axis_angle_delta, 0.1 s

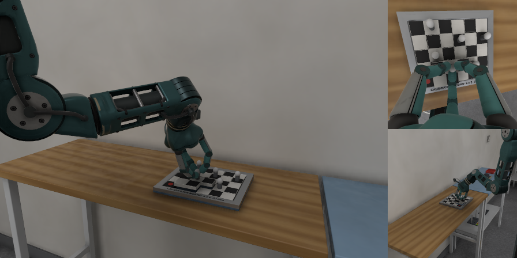R 370 -304 58, 25 -32 -91, -83 -55 -4, 9, tips 0 -12 152, 11 6 152, -11 6 152. Camera -274 -293 328, 97 0 -24, 0 -100 1

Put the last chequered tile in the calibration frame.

position: 0.0 0.0 -0.6; rotation: 0.95 0.30 -0.05 0.5; gripper: 0.0; thumb: 0.0 1.5 -0.8; index: -2.1 -1.2 -1.4; middle: 2.1 -1.2 -1.4
